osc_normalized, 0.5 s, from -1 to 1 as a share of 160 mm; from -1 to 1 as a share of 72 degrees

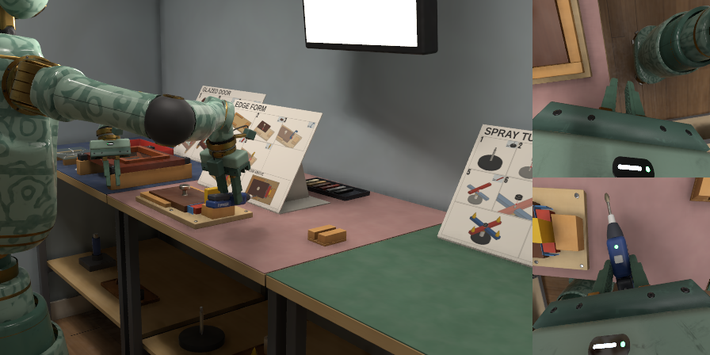R 483 -317 97, 25 8 -97, 30 -95 0, 29. L 375 128 60, -11 -36 -93, -95 32 -1, 15. Base. Camera -320 -1521 486, 59 78 -23, 80 -60 1

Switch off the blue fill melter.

[0.228, -0.163, -0.356, 0.006, -0.073, -0.254, 0.99, 0.000, 0.000, 0.000, 0.000, 0.000, 0.000, 0.72, 0.000, 0.000, 0.000]
